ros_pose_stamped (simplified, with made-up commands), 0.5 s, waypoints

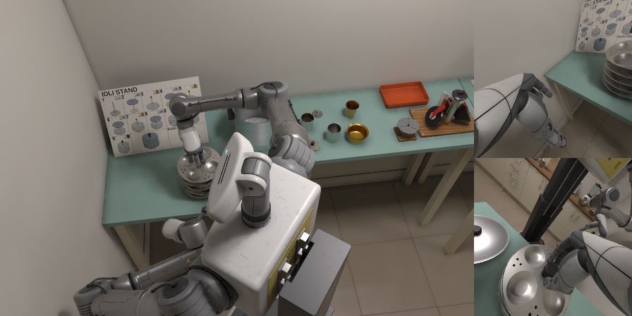R 514 -319 177, 0 0 -100, -77 64 0, 29, tips 15 26 134, 26 70 135, 7 72 136, -11 43 71. L 397 -43 145, 6 -25 -97, -97 -22 0, 61, tips 10 1 134, 16 -103 136, 7 -47 80, -11 -44 71. Base. Camera -208 413 1564, 35 -47 -81, -84 -54 -5
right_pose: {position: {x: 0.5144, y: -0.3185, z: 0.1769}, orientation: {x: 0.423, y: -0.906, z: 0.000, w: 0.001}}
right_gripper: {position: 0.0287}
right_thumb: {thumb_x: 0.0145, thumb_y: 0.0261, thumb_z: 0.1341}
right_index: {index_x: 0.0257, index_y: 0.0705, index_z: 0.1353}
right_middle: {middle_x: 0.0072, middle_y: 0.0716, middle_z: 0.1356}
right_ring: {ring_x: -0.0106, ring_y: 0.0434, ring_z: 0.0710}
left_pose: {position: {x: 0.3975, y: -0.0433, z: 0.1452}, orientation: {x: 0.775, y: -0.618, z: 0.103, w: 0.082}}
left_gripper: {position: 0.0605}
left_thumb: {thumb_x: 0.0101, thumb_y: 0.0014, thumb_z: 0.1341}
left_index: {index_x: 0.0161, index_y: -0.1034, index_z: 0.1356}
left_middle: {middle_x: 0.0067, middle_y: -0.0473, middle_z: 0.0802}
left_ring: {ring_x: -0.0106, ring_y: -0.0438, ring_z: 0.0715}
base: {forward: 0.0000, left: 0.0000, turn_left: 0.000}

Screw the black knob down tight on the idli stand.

right_pose: {position: {x: 0.5153, y: -0.3186, z: 0.1764}, orientation: {x: 0.115, y: -0.993, z: 0.000, w: 0.001}}
right_gripper: {position: 0.0118}
right_thumb: {thumb_x: 0.0148, thumb_y: 0.0400, thumb_z: 0.1316}
right_index: {index_x: 0.0247, index_y: 0.0642, index_z: 0.1338}
right_middle: {middle_x: 0.0065, middle_y: 0.0642, middle_z: 0.1332}
right_ring: {ring_x: -0.0106, ring_y: 0.0435, ring_z: 0.0658}
left_pose: {position: {x: 0.3975, y: -0.0436, z: 0.1452}, orientation: {x: 0.775, y: -0.618, z: 0.103, w: 0.082}}
left_thumb: {thumb_x: 0.0102, thumb_y: 0.0018, thumb_z: 0.1341}
left_index: {index_x: 0.0161, index_y: -0.1036, index_z: 0.1356}
left_middle: {middle_x: 0.0067, middle_y: -0.0474, middle_z: 0.0806}
left_ring: {ring_x: -0.0106, ring_y: -0.0435, ring_z: 0.0718}
base: {forward: 0.0000, left: -0.0002, turn_left: 0.000}
